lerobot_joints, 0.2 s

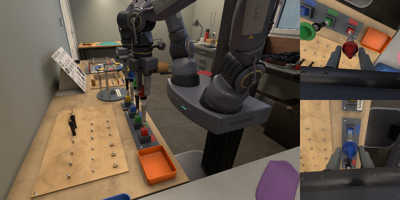R joints -28 20 -4 113 -20 57 118, 376 -105 1000, 0 0 -100, -99 -14 0, 38. L joints -5 23 25 112 -31 61 -115, 378 94 1001, 0 0 -100, -31 95 -1, 38. Torso joints 525. Base. Camera 531 612 1230, -29 -84 -45, -94 33 0
{"right_j1.pos": -27.9, "right_j2.pos": 20.1, "right_j3.pos": -4.4, "right_j4.pos": 112.8, "right_j5.pos": -20.2, "right_j6.pos": 57.1, "right_j7.pos": 118.4, "right_grip.pos": 34, "left_j1.pos": -5.2, "left_j2.pos": 22.6, "left_j3.pos": 24.8, "left_j4.pos": 111.9, "left_j5.pos": -30.7, "left_j6.pos": 61.2, "left_j7.pos": -114.8, "left_grip.pos": 34, "t1.pos": 525.1, "forward.pos": 0.0, "left.pos": 0.0, "turn_left.pos": 0.0}

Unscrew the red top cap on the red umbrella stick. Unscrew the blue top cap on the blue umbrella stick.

{"right_j1.pos": -27.9, "right_j2.pos": 20.1, "right_j3.pos": -4.3, "right_j4.pos": 112.7, "right_j5.pos": -20.2, "right_j6.pos": 57.3, "right_j7.pos": 118.1, "right_grip.pos": 14, "left_j1.pos": -5.2, "left_j2.pos": 22.7, "left_j3.pos": 24.6, "left_j4.pos": 111.9, "left_j5.pos": -30.7, "left_j6.pos": 61.2, "left_j7.pos": -114.5, "left_grip.pos": 14, "t1.pos": 525.1, "forward.pos": 0.1, "left.pos": 0.0, "turn_left.pos": 0.0}
